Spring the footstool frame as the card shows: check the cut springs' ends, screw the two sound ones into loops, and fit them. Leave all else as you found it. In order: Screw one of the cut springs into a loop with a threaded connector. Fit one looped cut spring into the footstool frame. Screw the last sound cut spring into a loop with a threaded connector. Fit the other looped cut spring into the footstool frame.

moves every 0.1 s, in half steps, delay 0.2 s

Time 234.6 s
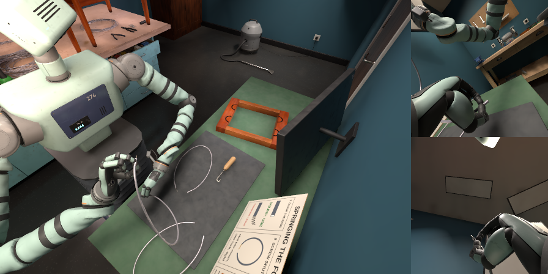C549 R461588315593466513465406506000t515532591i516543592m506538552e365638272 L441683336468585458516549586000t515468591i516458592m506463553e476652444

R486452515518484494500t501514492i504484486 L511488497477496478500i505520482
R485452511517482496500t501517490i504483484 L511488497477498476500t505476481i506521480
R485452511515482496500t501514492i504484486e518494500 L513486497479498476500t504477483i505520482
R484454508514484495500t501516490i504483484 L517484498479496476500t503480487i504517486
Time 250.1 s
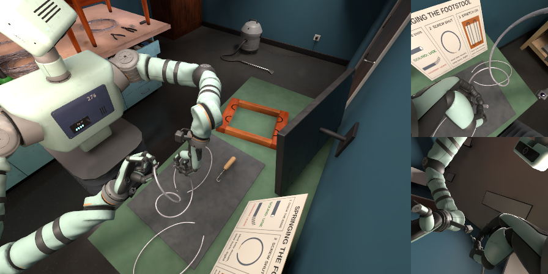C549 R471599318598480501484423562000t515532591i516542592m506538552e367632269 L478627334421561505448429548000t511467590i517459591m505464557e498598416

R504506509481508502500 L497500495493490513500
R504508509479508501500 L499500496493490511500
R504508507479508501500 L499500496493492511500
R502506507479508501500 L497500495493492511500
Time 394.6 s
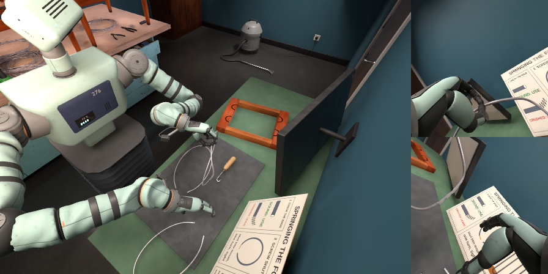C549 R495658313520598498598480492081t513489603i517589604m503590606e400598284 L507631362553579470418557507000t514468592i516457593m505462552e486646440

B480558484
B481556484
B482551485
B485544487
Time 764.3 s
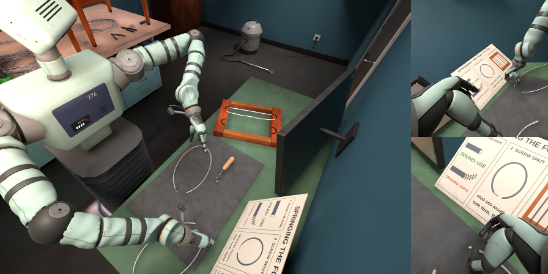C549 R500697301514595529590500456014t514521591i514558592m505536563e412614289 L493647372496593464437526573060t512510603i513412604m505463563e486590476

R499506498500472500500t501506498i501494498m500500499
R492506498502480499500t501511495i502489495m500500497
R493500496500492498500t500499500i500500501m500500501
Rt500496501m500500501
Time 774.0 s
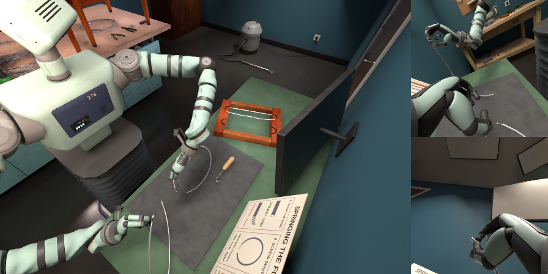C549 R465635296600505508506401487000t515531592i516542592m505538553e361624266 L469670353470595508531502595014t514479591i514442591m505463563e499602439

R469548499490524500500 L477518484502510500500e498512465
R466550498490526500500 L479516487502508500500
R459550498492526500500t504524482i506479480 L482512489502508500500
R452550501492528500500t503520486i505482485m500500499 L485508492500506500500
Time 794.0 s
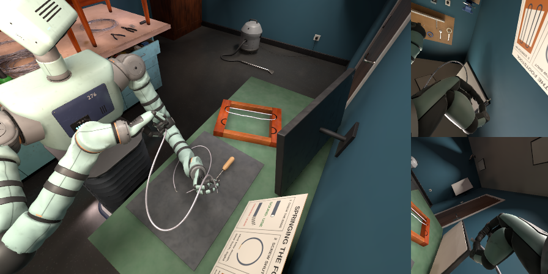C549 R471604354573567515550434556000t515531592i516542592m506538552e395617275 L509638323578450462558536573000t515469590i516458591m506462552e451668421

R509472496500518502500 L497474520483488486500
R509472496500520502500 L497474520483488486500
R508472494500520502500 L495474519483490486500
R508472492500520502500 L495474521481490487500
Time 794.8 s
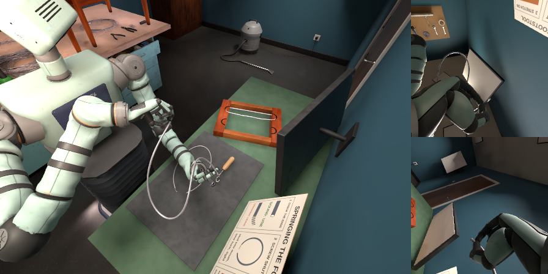C549 R476593350572569493565436540000t515531592i516542592m506538552e405607280 L508628332568428492555543572000t515469590i516458591m506462552e447668414

R505476487503520505500 L489480522477494494500
R505476487502520507500 L489480522477494494500e509492488
R505480487502518507500 L487482519474496496500e516490492
R503482486504518509500t502514492m500500501 L487484519474498498500t501487492i502510494m500500501e515490489
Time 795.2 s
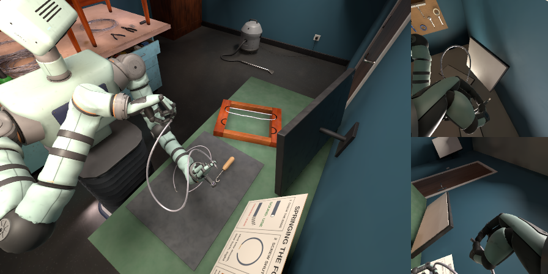C549 R478588347568571484572437529000t515531592i516542592m506538552e409601283 L506623338564423508554552567000t515469590i516458591m506462552e446667410

R501484486505518512500 L487486519476500498500e513490489
R501486486505518512500 L488486518476502498500e513490489
R502488484505516512500 L486488517475504500500t502485490i503512492e513490489
R502492484505516514500 L486488517475504502500t502482488i503514490e511492490
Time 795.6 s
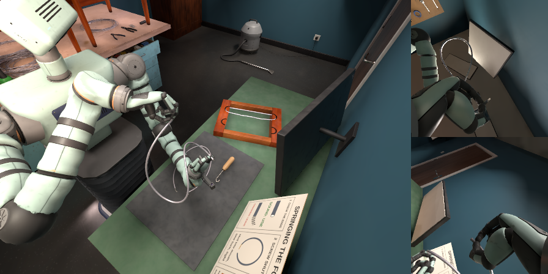C549 R479585343560577477580442516000t515531592i516542592m506538552e412595286 L504620342562425524554562557000t515469590i516458591m506462552e449665409

R500494484506514516500 L486488515477506503500t503480485i504515488e511490490
R500498484506512518500 L487490513477510503500t503478483i504517486e505492489
R502500484506512518500 L487488513477512503500t504477481i505519484e505492489
R502502482508510518500 L487488511479512503500t503478482i504517486e508494492
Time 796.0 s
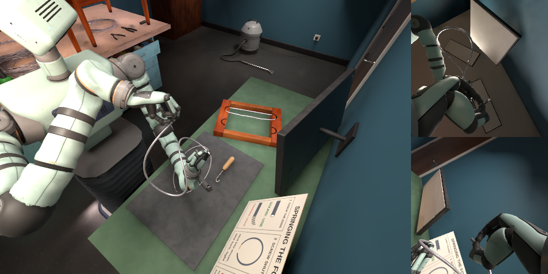C549 R480584339548584475587451503000t515531592i516542592m506538553e413589287 L501619346564431535555572542000t515469590i516458591m506462553e451664407

R502504484507508520500 L487490511481512502500t502482486i503514490
R502506484509508521500 L487492509481514502500t502485489i502511493m500500499
R504510484509508521500 L486490509483514502500t502488491i502508495e503496497
R503512486509506523500 L484488506485516503500e512496503
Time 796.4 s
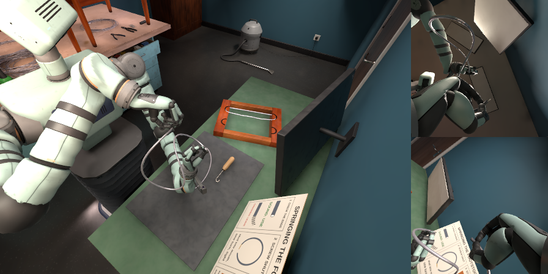C549 R480585335533591476593464494000t515531592i516542592m506538553e413585288 L499617348569439539556579524000t515468591i516458591m506462553e451663406

R503514488509504523500 L486490507487516501500t502487490i502510494e508498502
R503516488509504523500 L486492505488516499500t502487491i502509494m500500501
R504516491509502523500 L485492503488516499500t502488492i502509495
R504516493507502520500 L483492502492516500500
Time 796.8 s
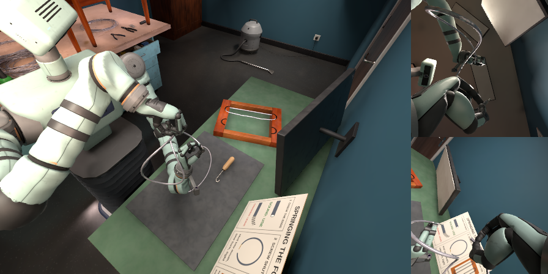C549 R481589332516597482597482487000t515531592i516542592m506538553e413583288 L496616350575445537557582508000t515469590i516458591m506462552e452663406

R501510496505502512500 L489496503496510501500
R498500500501500504500 L495496503498502500500
hold
hold
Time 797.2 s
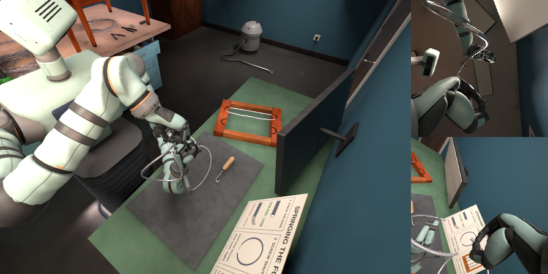C549 R482593330501599488599497485000t515531592i516542592m506538553e413582289 L494616350579447532557582496000t515469590i516458591m506462553e451664407

hold
R497502497501502502500 L498498501496506501500
R495508495503502505500 L497498503493514502500
R493510494505502505500 L495500503493516502500
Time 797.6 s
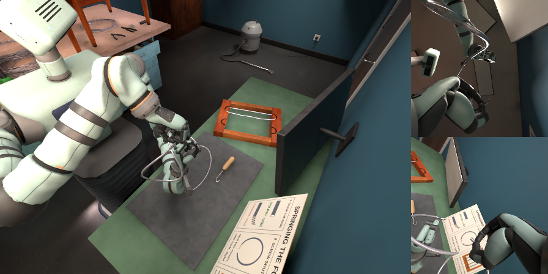C549 R482593330500599487599498485000t515531592i516542592m506538553e413582289 L494615350579447532557582496000t515469590i516458591m506462553e451664407

R493510494504504507500 L495500503493514502500
R495510495502504509500 L495500503493514502500
R495510497502504509500 L493502502493516502500
R495512497504504509500 L493504502495516503500
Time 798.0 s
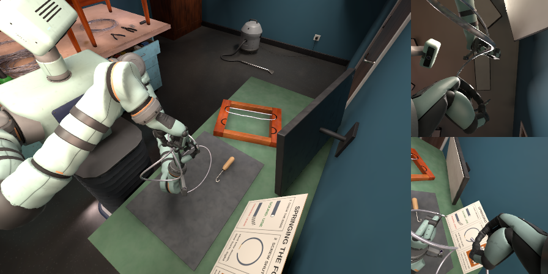C549 R481596328495599490598503482000t515531592i516542592m506538553e413582288 L493616350583451525554583485000t515469590i516458591m506462553e451664407

R493514496504504509500 L494504501495516503500
R493516494502504509500e504512501 L494504501495516503500
R495518497503502511500 L492504500495516503500
R496518499503502513500 L490506498495516503500e507500506
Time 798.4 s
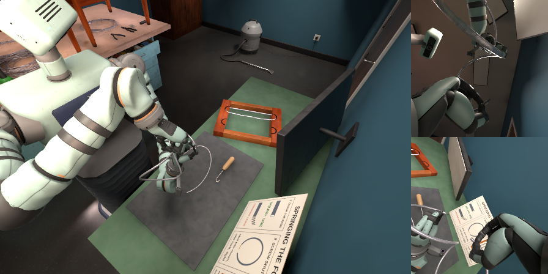C549 R480599327488599493597511479000t515531592i516542592m506538553e412582288 L493618349587454517549583475000t515469590i516458591m506462553e450665409

R495518497503504515500 L490508498495514503500
R495520497504504515500 L492508500498514501500
R494520499503502515500 L492508498498514501500
R495520503502502517500 L490508498497512503500
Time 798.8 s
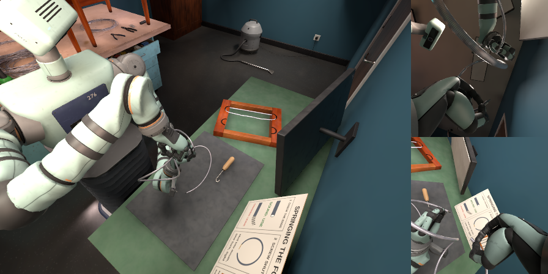C549 R479604326477597496595522477000t515531592i516542592m506538553e413584288 L491620348590456508544584467000t515469590i516458591m506462553e451666411

R495520503502502517500 L490506498497510503500
R497518503502500517500 L490506498498510501500
R497520505502500517500 L491508496498510501500
R498520508501500515500 L491506496499510504500t502487491i502508496
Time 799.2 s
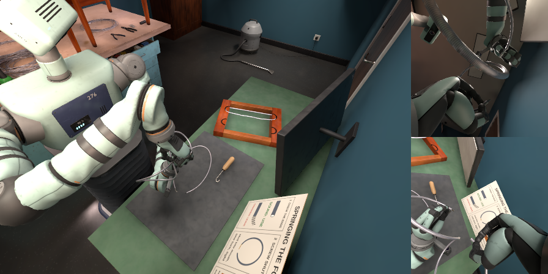C549 R478609326464593499591534476000t515531592i516542592m506538553e414583290 L489622347591458500539584461000t515469590i516458591m506462553e450666412

R499520506501500515500 L489506495499508504500
R500522508500498516500 L487506495500508502500
R500524510498498516500 L485506494500510502500
R502526511498498516500 L485506494499510504500
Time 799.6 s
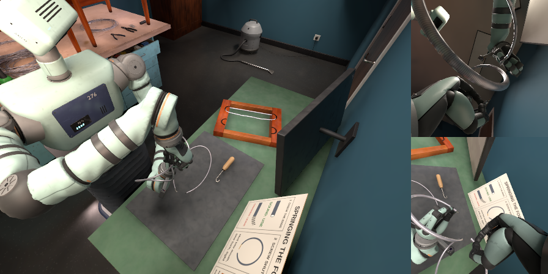C549 R477614327453588499586546477000t515531592i516542592m506538553e417584293 L487625346592460494534584458000t515469590i516458591m506462553e449667413

R504526509499498514500 L485506494501508504500
R503526511499498514500 L485504494503508505500
R503526511499498512500 L483504494501508504500
R503526511499498512500e518524527 L483504494501508504500
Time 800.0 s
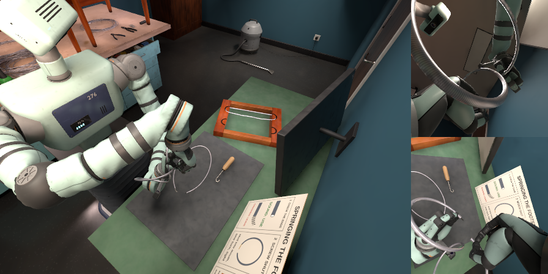C549 R478621329442582498580556478000t515531592i516542592m506538553e421585298 L484627344592463488528585456000t515469590i516458592m506462553e448668414

R502526509499498512500 L485504492502508507500
R501516506 L489502495
hold
R496496501500500500500
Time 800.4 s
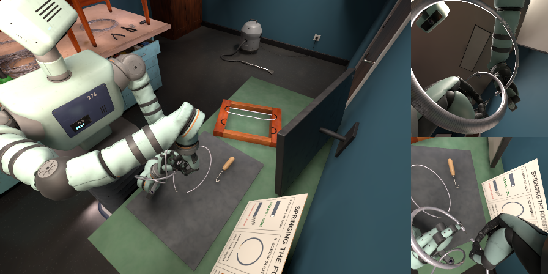C549 R479627331435576496574563478000t515531592i516542592m506538553e424589304 L481628342593467482522587456000t515469590i516458592m506462553e446669414

hold
hold
hold
hold
hold
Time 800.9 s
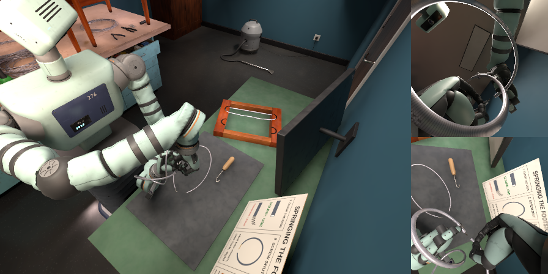C549 R479627331435576496574563478000t515531592i516542592m506538553e425589304 L481629342593467482522587456000t515469590i516458592m506462553e446669414

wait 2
R498498501502500500500
R497498503502502499500
R497498505502502499500
R497498503502502499500
R497500503504502499500
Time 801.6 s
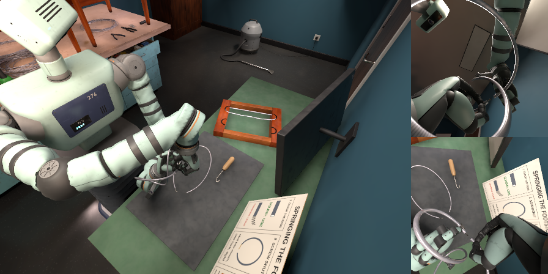C549 R479627332435576498575563478000t515531592i516542592m506538553e424589304 L481629342593467482522587456000t515469590i516458592m506462553e446669414

R497498505504502499500
R497498503500502498500
hold
hold
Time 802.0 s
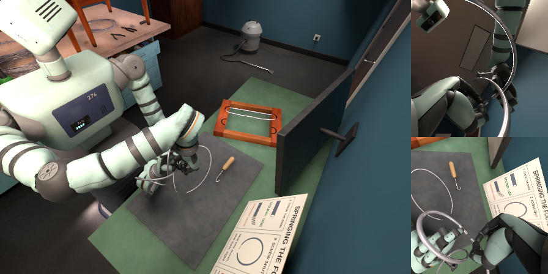C549 R479627332436577501575563479000t515531592i516542592m506538553e424590303 L481629342593467482522587456000t515469590i516458592m506462553e446669414

R498496501
hold
R497498503
hold
R499498504
R499498506
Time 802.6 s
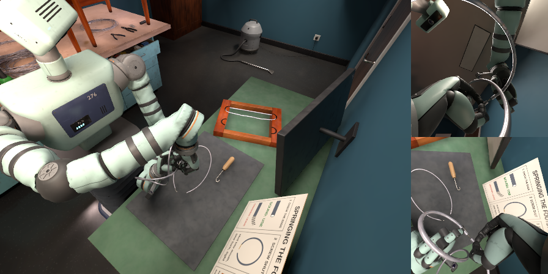C549 R479628333436577501575563478000t515531592i516542592m506538553e424590303 L481629342593467482522587456000t515469590i516458592m506462553e446669414

R499498506
R499498506
Rt501517489i503485488 Lt503485489i502510494
Rt502519488i504483486 Lt504483487i503512492
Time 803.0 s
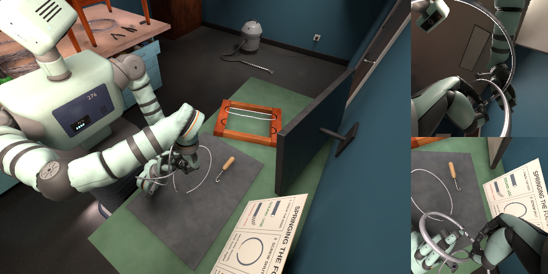C549 R479628333436577500575563478000t515531592i516542592m506538553e424590304 L481629342593467482522587456000t514469590i516458592m506462553e446669414

Rt503521485i505482483 Lt504481485i503514490
Rt503523483i505480481 Lt505479483i504516488
Rt504525481i506479479 Lt505478481i504518486
Rt504526480i506478478 Lt505477480
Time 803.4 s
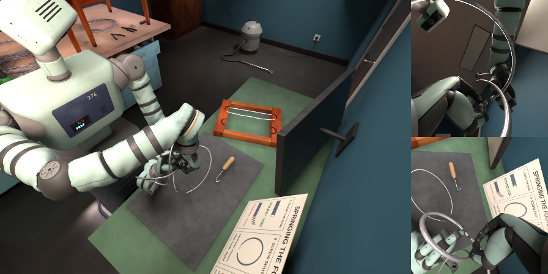C549 R479628334436577500575563478000t515531592i516542592m506538553e424590304 L481629342593467482522587456000t514468590i516458591m506462553e446669414

R496498501
R496496499 Li504519485
R496496499
R494496499t503524482i505479480
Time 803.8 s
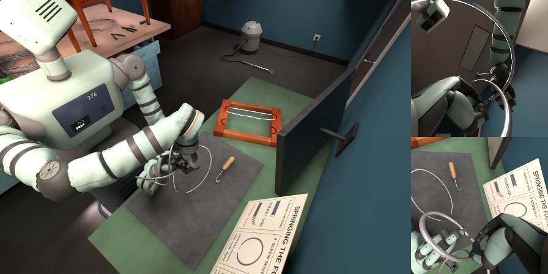C549 R479628333436577501575563478000t515531592i516542592m506538553e424590304 L481629342593467482522587456000t514468590i516458592m506462553e446669414

Rt502520486i504482484m500500499 Lt504481483i503515489m500500499
Rt501516489i503486488 Lt503484487i502511493
Rt501514491i503487490 Lt503488490i501508496
hold
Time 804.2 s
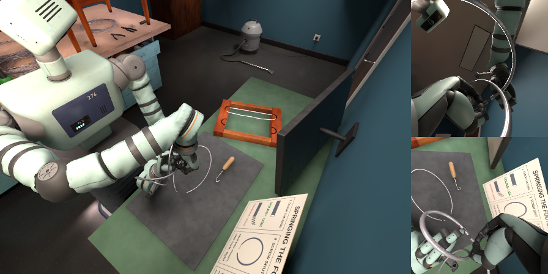C549 R479628333436577501575563478000t515531592i516542592m506538552e424590303 L481629342593467482522587456000t515468590i516458592m506462552e446669414

hold
hold
hold
hold
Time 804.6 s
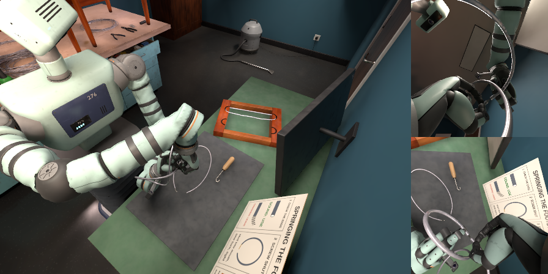C549 R479628333436577501575563478000t515531592i516542592m506538552e424590303 L481629342593467482522587456000t515469590i517458592m506462552e446669414

R498498501
R499498504
hold
R497498503
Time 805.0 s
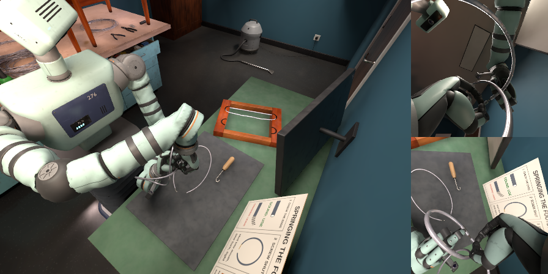C549 R479628333436577501575563478000t515531592i516542592m506538552e424590304 L481629342593467482522587456000t515469590i517458592m506462552e446669414

R497498503 L498496501
hold
hold
hold
R499498504
